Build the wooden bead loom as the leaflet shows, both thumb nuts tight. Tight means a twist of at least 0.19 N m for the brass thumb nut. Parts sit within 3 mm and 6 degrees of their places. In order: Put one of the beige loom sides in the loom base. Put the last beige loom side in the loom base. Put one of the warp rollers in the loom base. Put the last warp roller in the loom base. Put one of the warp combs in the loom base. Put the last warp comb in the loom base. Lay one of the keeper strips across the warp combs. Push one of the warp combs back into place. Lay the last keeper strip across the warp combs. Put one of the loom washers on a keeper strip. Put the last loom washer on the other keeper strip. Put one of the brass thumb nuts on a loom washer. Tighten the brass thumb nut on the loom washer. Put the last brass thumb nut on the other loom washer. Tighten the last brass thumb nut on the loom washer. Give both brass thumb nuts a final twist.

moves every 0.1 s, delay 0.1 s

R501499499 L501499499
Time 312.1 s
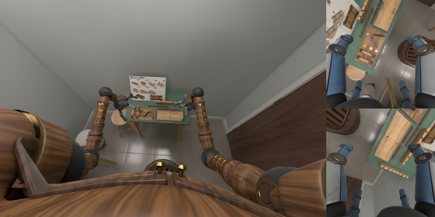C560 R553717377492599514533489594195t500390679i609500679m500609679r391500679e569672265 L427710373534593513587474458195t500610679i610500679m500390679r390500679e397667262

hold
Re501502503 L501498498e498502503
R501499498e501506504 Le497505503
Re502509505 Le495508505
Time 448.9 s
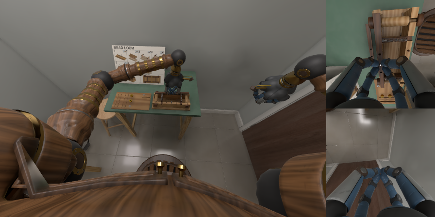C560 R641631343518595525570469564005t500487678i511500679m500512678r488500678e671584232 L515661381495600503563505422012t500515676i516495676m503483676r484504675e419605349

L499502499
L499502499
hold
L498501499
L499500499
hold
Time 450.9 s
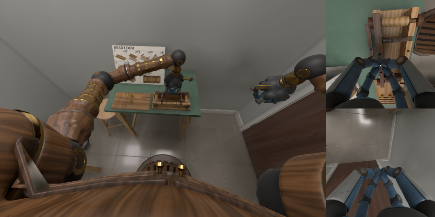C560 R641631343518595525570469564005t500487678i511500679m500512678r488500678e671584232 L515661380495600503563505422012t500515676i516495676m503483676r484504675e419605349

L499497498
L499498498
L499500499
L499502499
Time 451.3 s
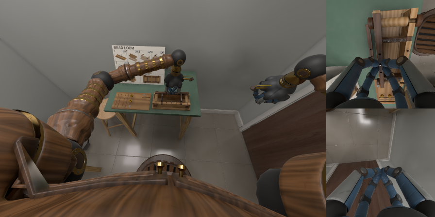C560 R641631343518595525570469564005t500487678i511500679m500512678r488500678e671584232 L515660380495600503563505422012t500515676i516495676m503483676r484504675e419605349

L499502499
hold
hold
hold
L499500499500500502500e504491504
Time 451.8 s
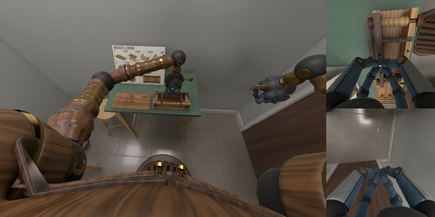C560 R641631343518595525570469564005t500487678i511500679m500512678r488500678e671584233 L515661380495600503563505422012t500515676i516495676m503483676r484504675e419606349

L499499500e504486506
L499498500500500502500e505486506
L499498500500500503500e506485506
Le506485506
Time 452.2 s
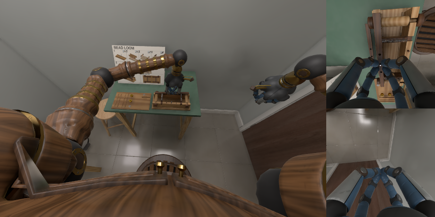C560 R641631343518595525570469564005t500487678i511500679m500512678r488500678e671584232 L515661380491600503562508422012t500515676i516495676m502484676r485503675e421599351

L499500500500500502500e504486505
L499503500e504489504
L499505500e501493502
L499499499e502501500
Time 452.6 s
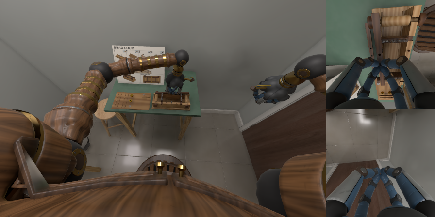C560 R640631343518595525570469564005t500487678i511500679m500512678r488500678e671584233 L515661381489599503562509422008t500515676i516495676m500487674r488501673e421594353

hold
hold
hold
hold
hold
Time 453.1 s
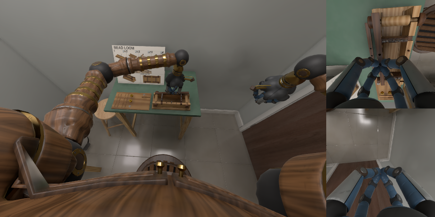C560 R640631343518595525570469564005t500487678i511500679m500512678r488500678e671584233 L515661381489599503562509422008t500515676i516495676m500487674r488501673e421595353

L498499500m500501499r500499500
L498498500t500500499i497504498m500498500r498499501
L499491499t500505501i504504500m500492502r492499503
L500481498501500499500t500509502i510504502m500488504r487500505
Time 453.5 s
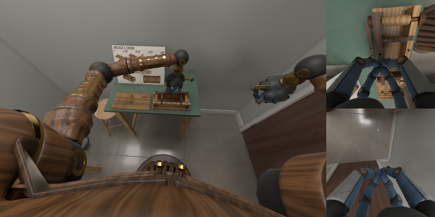C560 R640631343518595525570469564005t500487678i511500679m500512678r488500678e671584232 L515659381489599503562509422013t500518676i516497676m500485675r486500674e421594353

L507470493503499497500t500509502i511503503m500489504r488500504e499479505
L515466487506498495500m500493503r492500503e502470507
L526476478507498494500e511480506
L534492473507497494500e517499503
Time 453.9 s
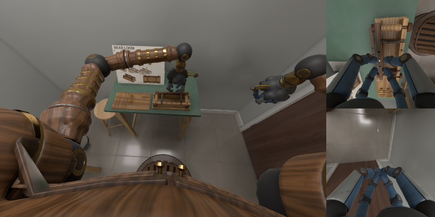C560 R641631343518595525570469564005t500487678i511500679m500512678r488500678e671584232 L523647376496599511564511424033t500526678i526500679m500474679r474500679e422585355

L529508478506498495500e519509501
L518517486504499496500
L507518492
L501513497
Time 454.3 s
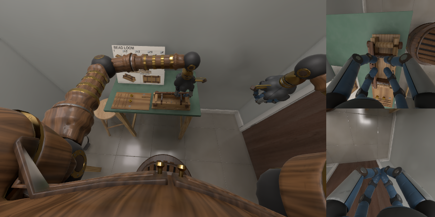C560 R640631343518595525570469564005t500487678i511500679m500512678r488500678e671583233 L532652369500599517567512427033t500527678i527500679m500474679r473500679e427589355

L499508499500500499500
L499505499
L499502499
L499501499
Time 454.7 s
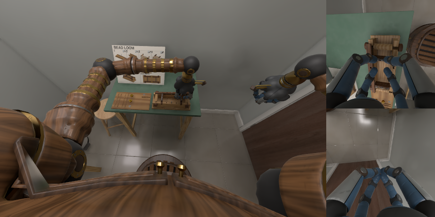C560 R640631343518595525570469564005t500487678i511500679m500512678r488500678e671583233 L532655369501599517567512427033t500527678i527500679m500474679r473500679e427591355

hold
hold
hold
L499505499
L499512499
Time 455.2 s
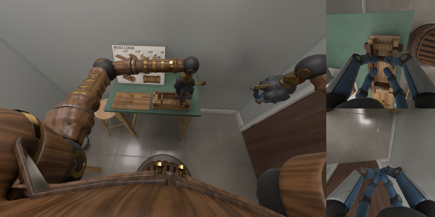C560 R640631343518595525570469564005t500487678i511500679m500512678r488500678e671583233 L532656369501599517567512427033t500527678i527500679m500474679r473500679e427592355

L499517499e501507498
L498519499e501507498
L499514499
L499508499
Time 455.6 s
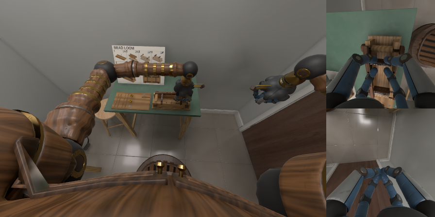C560 R640631343518595525570469564005t500487678i511500679m500512678r488500678e671584233 L532664369501599517567512427033t500527678i527500679m500474679r473500679e427595354

hold
L499500499
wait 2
Lt500495500i495500500m500505500r506500500
Lt500490500i489500500m500510500r511500500
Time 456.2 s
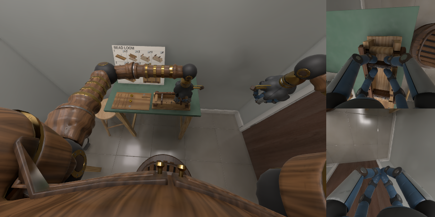C560 R640631343518595525570469564005t500487678i511500679m500512678r488500678e671584233 L532665369501599517567512427033t500526678i527500679m500474679r473500679e427596353

Lt500498499i496500498m500504498r504500498
Lt500496498i492500496m500508496r508500496
Lt500495497i492499495m500509495r509501495
Lt500496498i495499498m501505498r506501497
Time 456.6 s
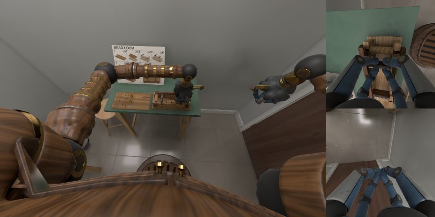C560 R640631343518595525570469564005t500487678i511500679m500512678r488500678e671584233 L532665369501599517567512427020t500521678i519501677m499481677r481499677e427596353

Lr504502498
Lt500497498r503503498
Li496498498m503503499
L499499498r503504498
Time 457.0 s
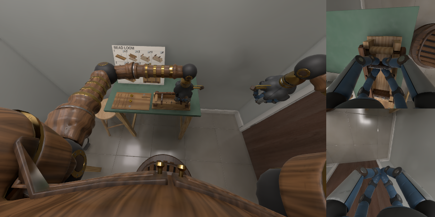C560 R640631343518595525570469564005t500487678i511500679m500512678r488500678e671584233 L532665369501599517567512427018t500520677i519502677m498482677r482499677e427596353

L499499497
L498499497
L498500497
L499501498
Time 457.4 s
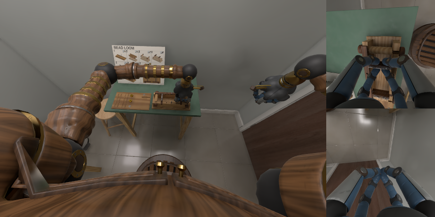C560 R640631343518595525570469564005t500487678i511500679m500512678r488500678e671584233 L532665368501599517567512427018t500520677i519502677m499483677r482499677e427596353

Lt500496498i496497498m504503498r503505499
hold
hold
L499499500
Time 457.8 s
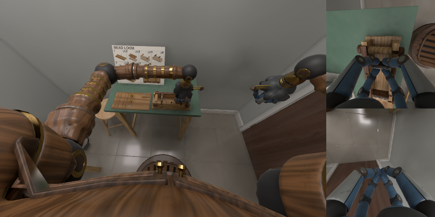C560 R640631343518595525570469564005t500487678i511500679m500512678r488500678e671584233 L532666368501599517567512427018t500520677i519502677m499483677r482499677e427596353

L499498500
L499498500
L499499500i496496498m505502499
hold
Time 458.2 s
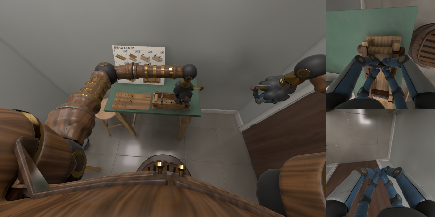C560 R640631343518595525570469564005t500487678i511500679m500512678r488500678e671584233 L532665368501599517567512427018t500520677i519501677m499482677r482499677e427596353

L499500500
hold
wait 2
Lt500498499i498498499m503501499r501503499
Lt500501500i499500500m500501500r501500500
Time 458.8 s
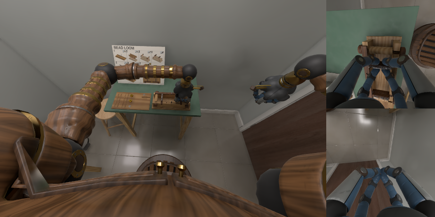C560 R640631343518595525570469564005t500487678i511500679m500512678r488500678e671584233 L532666369501599517567512427018t500520677i519501677m499482677r482499677e427596353

L499500499i501500500m500499500r499500500
Lt500502500i502500500m500498500r498500500
Lt500502500i503499500m501497500r497501500
Lt500503500i503499500m501497500r497501500
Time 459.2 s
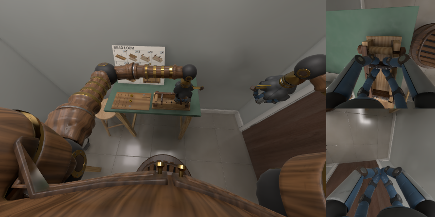C560 R640631343518595525570469564005t500487678i511500679m500512678r488500678e671584233 L532666369501599517567512427023t500522677i521502677m499480677r480499677e427597353

Li503499500m500497500r497501500
Li503500500m500496500r496500500
Lt500502501i503499501m500496501r496500501
Lt500502501i503499501m501496501r496500501
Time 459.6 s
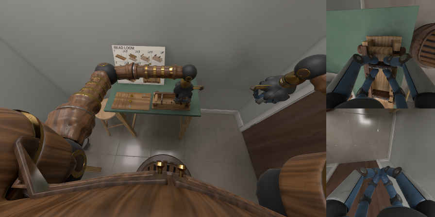C560 R640631343518595525570469564005t500487678i511500679m500512678r488500678e671584233 L532666369501599517567512427029t500525678i524501677m499476677r476499677e427597353

hold
Lr496501502
hold
L498494499
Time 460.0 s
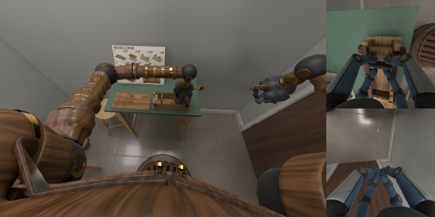C560 R640631343518595525570469564005t500487678i511500679m500512678r488500678e671584233 L532666369501599517567512427033t500526678i526500678m500473678r475500678e427596353

L498486499r496500501
L497475501499500500500r499500500e500486504
L495466504496500500500m500499501e500480505
L489467515489500500500i501500501r501500500
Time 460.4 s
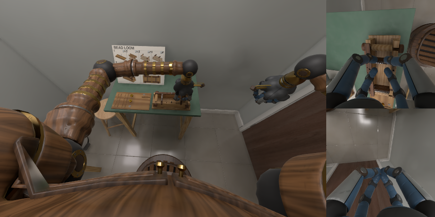C560 R640631343518595525570469564005t500487678i511500679m500512678r488500678e671584233 L531656369501599514567510426033t500526678i526500678m500473678r472500679e426591355

L478477529481500501500t500501501
L471488537476500502500t500501500
L472498537476499501500
L476506533477499501500
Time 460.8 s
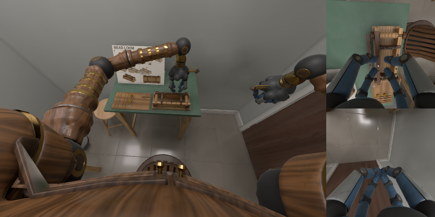C560 R640631343518595525570469564005t500487678i511500679m500512678r488500678e671584232 L521650383500598482567486427035t500527679i527500679m500472679r472500679e425590355

L479514527479500502500e525499503
L481519523482500502500e528492504
L486521516487500501500e528498503
L492520510491500501500e526505499
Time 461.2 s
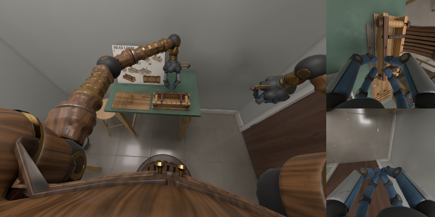C560 R640631343518595525570469564005t500487678i511500679m500512678r488500678e671584232 L513657392498589454567467434035t500527678i527500679m500472679r472500679e435589356

L495516504495500501500e522506500
L497510500498500501500
L499506499500500500500
L499503499500500500500
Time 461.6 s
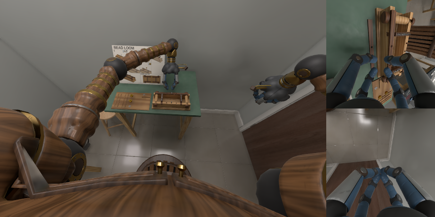C560 R640631343518595525570469564005t500487678i511500679m500512678r488500678e671584232 L512663393498586449568463436035t500527678i527500679m500472679r472500679e440591355

L499501499
hold
hold
hold
L499504499t500496501i494500500m500505500r506500500
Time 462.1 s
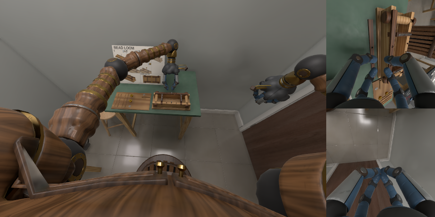C560 R640631343518595525570469564005t500487678i511500679m500512678r488500678e671584232 L512663393498586448568464436035t500527678i527500679m500472679r472500679e440592355

L499510499
L499513499t500495500i494500500m500506500r506500500
L499513499t500494499i494500499m500506499r506500499
L499513497t500494500i494500500m500506500r506500500
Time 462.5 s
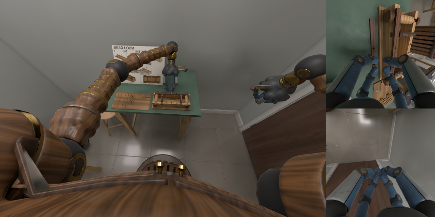C560 R640631343518595525570469564005t500487678i511500679m500512678r488500678e671584232 L512668394498586448568463436025t500522679i521500679m500478679r478500679e442594355

L498514496t500495500i494500500m500505500r506500500
L498515495t500495500i494500500m500505500r506500500
L499515494t500495499i495500499m500506499r505500499
L499512494t500498499i496500498m500504498r504500498
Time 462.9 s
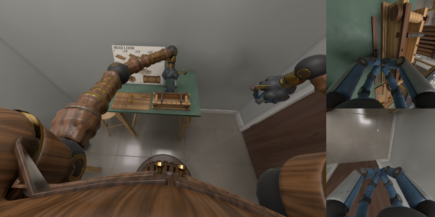C560 R640631343518595525570469564005t500487678i511500679m500512678r488500678e671584232 L512674392498586448568463436011t500515679i514500679m500484679r486500679e442598353

L499509495t500495498i492500496m500508496r508500496e503502499
L499505496t500499500i499500500m500501500r501500500
Lt500498499i496500498m500503498r504500498
Lm500503499
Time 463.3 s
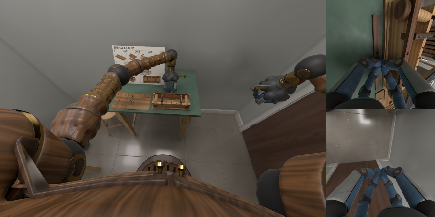C560 R640631343518595525570469564005t500487678i511500679m500512678r488500678e671584232 L512678391497586449568464436006t500513679i512500678m500488678r488500679e441599353

hold
Lt500498499
L499500499
L499501499
hold
L499501499
L499501503
L500501508
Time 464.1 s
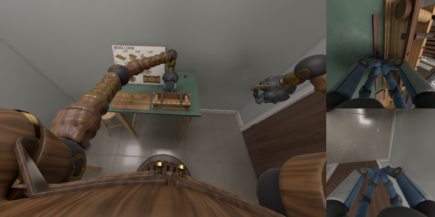C560 R640631343518595525570469564005t500487678i511500679m500512678r488500678e671584232 L512678391498586449568464436004t500513678i511501678m499489678r488501678e442599353

L501501510m501502499
L501501511
L500500511
L500501511
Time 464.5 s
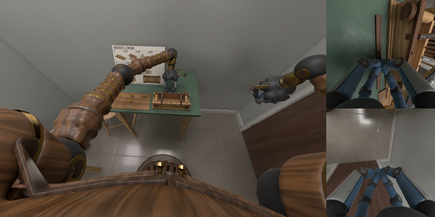C560 R640631343518595525570469564005t500487678i511500679m500512678r488500678e671584232 L512678396498585448568463436005t500513678i511501678m499489678r488501678e449598353

L501500509
L500499507
L499499503
hold
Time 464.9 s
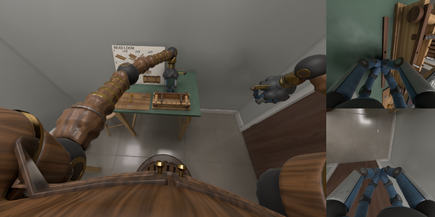C560 R640631343518595525570469564005t500487678i511500679m500512678r488500678e671584232 L513679400498585448568463436005t500513678i511501678m500488678r488501678e455596353

L499499499
hold
hold
L498494494
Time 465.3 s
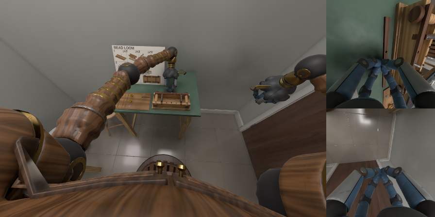C560 R640631343518595525570469564005t500487678i511500679m500512678r488500678e671584232 L513679400498586448568463436005t500513678i511501678m500488678r488501678e455596353

L498491489
L497493485
L498497482
L498500482
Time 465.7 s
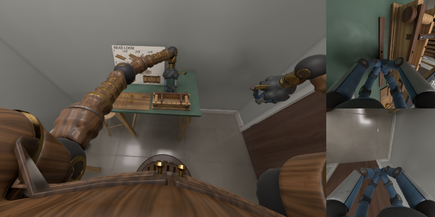C560 R640631343518595525570469564005t500487678i511500679m500512678r488500678e671584232 L513677396497586449568464436005t500513678i511501678m500488678r488501678e445598353

L498503485
L498505491
L499505496
hold
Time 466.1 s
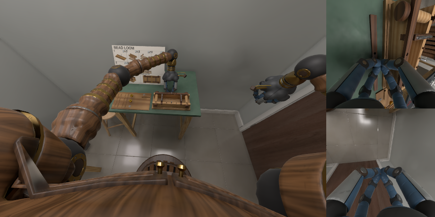C560 R640631343518595525570469564005t500487678i511500679m500512678r488500678e671584232 L512678391498586449568464436005t500513678i511501678m499489678r488501678e442600353

L500502499
Li497499499
hold
hold
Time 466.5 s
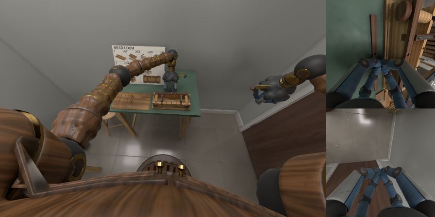C560 R640631343518595525570469564005t500487678i511500679m500512678r488500678e671584232 L513678391498586449568464436004t500513678i510501678m499489677r488501678e442600353

Lm502501499
L499501499t500498499
L499501503i498498499
L499501507
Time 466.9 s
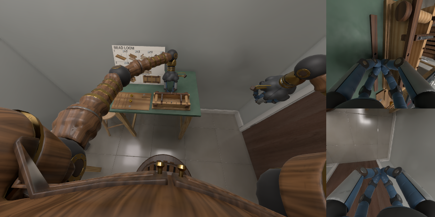C560 R640631343518595525570469564005t500487678i511500679m500512678r488500678e671584232 L513678392498586448568464436005t500513678i510501677m499489677r488501678e443600353

L499501509
L499501510
L500501510i499498499
L499501509
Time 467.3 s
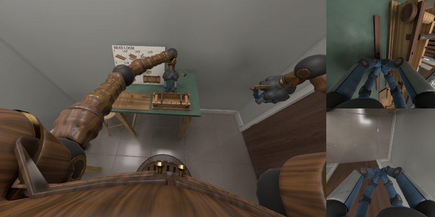C560 R640631343518595525570469564005t500487678i511500679m500512678r488500678e671584233 L513678396498585448568463436005t500513678i510501677m499489677r488501678e449599353

L499501506
L499501504r503500498
L499501503t500499499
hold
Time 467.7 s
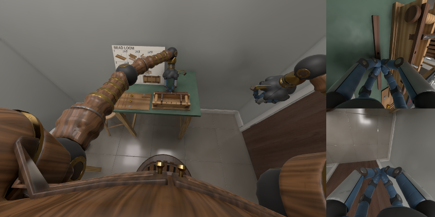C560 R640631343518595525570469564005t500487678i511500679m500512678r488500678e671584233 L513678399498585448568463436005t500513678i510501677m499489677r488501678e452598353

hold
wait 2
L498491500t500500499i501498500m502499500r502499499e503493502
L498482500501500500500t500506500i508498501m502492501r494499500e496489503
L499475498505500499500t500513501i515498501m501486501r486500501e479489504
